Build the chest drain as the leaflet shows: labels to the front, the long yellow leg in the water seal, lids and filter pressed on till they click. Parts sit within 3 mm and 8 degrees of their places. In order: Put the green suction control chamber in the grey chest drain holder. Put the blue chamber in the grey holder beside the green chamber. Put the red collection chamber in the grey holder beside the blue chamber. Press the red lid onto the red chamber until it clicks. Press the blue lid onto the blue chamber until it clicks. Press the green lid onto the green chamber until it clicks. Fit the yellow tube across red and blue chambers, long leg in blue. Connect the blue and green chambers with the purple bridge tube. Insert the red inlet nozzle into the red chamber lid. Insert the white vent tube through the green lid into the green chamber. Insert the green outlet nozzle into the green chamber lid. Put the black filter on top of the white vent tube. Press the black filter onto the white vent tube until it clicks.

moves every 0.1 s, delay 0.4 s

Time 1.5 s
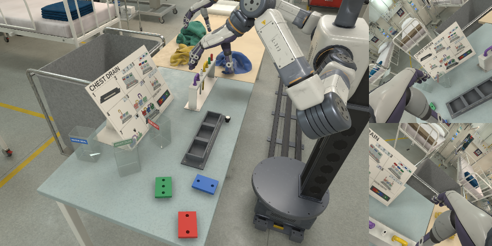C540 R516596546500600500406500534096t515488623i521606624m504606625r487607622l472604602e598576590 L522586427500600500594500466096t515512623i521394624m504394625r487393622l472396602e585591370

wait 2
Li501500500r500511501l500502501
Li502500500m501500500r500542494l502524507
Li502500500m502500500r502563467l506554496
Lr503551448l507561468
Lr502523457l505538455
Ll501510465
Ll500499484
Lr500500498
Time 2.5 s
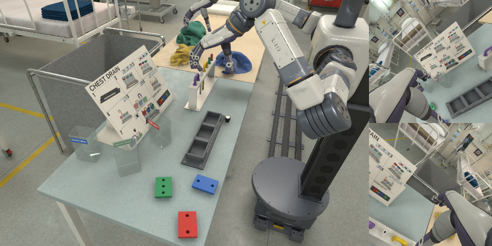C540 R516596546500600500406500534096t515488623i521606624m504606625r487607622l472604602e598576590 L522586427500600500594500466096t515512623i523395624m505394625r488438613l474423609e585591370

Lr500499496l501500497 B500500494
B500500481
Lr500500498 B500500463
Lr500500499 B500500447
